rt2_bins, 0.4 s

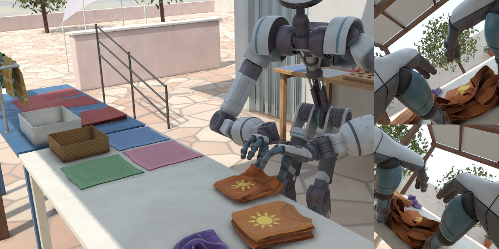R 716 120 76, 77 16 -61, 60 12 79, 113, tips 21 -9 153, 30 124 155, 5 124 154. L 746 214 71, 75 -23 -62, -59 19 -78, 112, tips 21 9 153, 30 -124 155, 6 -124 155. Base. Camera 2048 1005 747, -71 -64 -30, -66 75 -5

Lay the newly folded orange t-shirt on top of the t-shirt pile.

0 127 127 124 128 128 128 42 128 133 128 128 123 128 128 123 128 127 128 124 128 128 128 38 128 123 128 128 134 128 128 133 128 128 128 128
